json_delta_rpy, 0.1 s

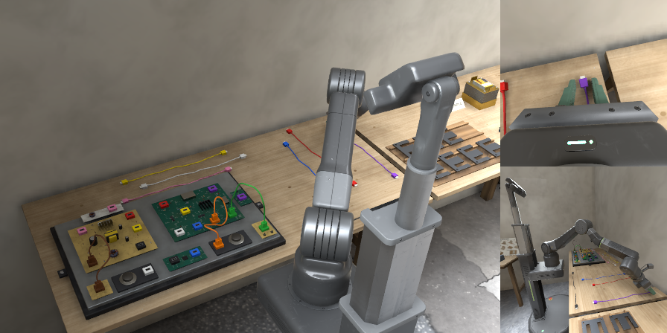R 708 -505 18, 66 -9 -75, -13 -99 0, 30. Base. Camera -741 671 1206, 69 -39 -61, -48 -88 2

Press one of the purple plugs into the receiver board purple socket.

{"arm": {"position": {"x": 0.5, "y": 0.1, "z": -0.4}, "rotation": {"roll": 0.0, "pitch": -0.2, "yaw": 0.0}, "grip": 0.00}}
